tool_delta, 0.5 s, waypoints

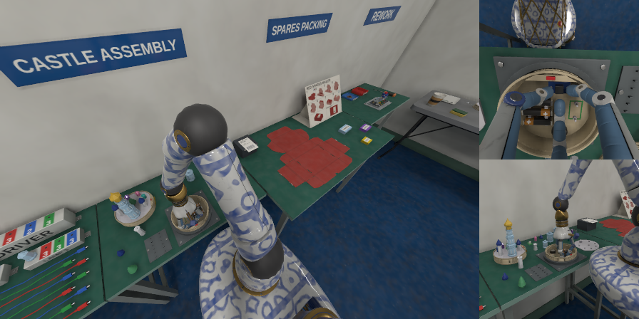R -215 705 286, 6 99 -10, -99 5 -12, 18, tips 0 -19 146, 20 11 147, -8 6 142. Base. Camera 739, 0 73 68, 100 0 0

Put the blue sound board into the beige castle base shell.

R500500498500500500503t500499501i499499499m493503503 B500500500
